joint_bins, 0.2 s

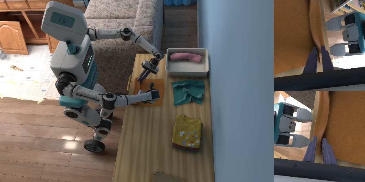R joints 84 16 -109 47 -43 94 -57, 454 -89 31, -59 34 -73, 78 0 -63, 18. L joints 84 16 -109 47 -43 95 -57, 452 93 31, -60 -34 -72, -77 0 64, 13. Torso joints 308. Base. Camera 768 -1082 1493, -18 58 -79, 98 14 -11

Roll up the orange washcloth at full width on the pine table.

128 128 128 127 128 129 128 34 128 128 128 128 128 128 128 36 128 128 128 128
